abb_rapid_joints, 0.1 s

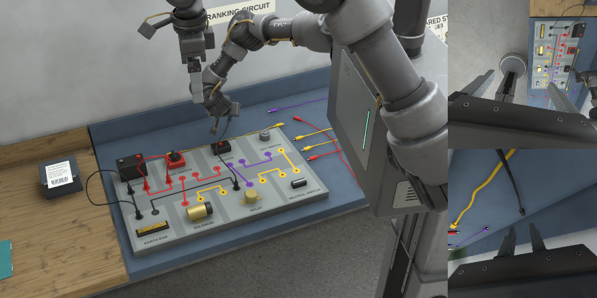R joints 63 57 -114 74 -75 -40 50, 333 -696 74, -21 -71 -67, 96 -29 1, 28. L joints 153 -16 -130 81 -30 67 -157, 452 -79 590, 0 0 -100, 0 -100 0, 110. Torso joints 934. Base. Camera 470 828 1135, -6 -78 -63, -99 12 -5
T_ROB_R: MoveAbsJ [62.6,57.5,-113.8,74.4,-74.8,-39.6,49.6], vmax, fine, tool0;
T_ROB_R: g_MoveTo 27.6;
T_ROB_L: MoveAbsJ [152.9,-16.0,-129.5,81.0,-30.2,67.1,-156.5], vmax, fine, tool0;
T_ROB_L: g_MoveTo 110.0;
Set_torso [934.5];
Set_base [0.0,0.0,0.0];

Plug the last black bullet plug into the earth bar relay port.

T_ROB_R: MoveAbsJ [59.9,55.5,-114.8,67.4,-69.0,-38.0,44.2], vmax, fine, tool0;
T_ROB_L: MoveAbsJ [152.9,-15.8,-129.5,81.2,-30.2,67.0,-156.6], vmax, fine, tool0;
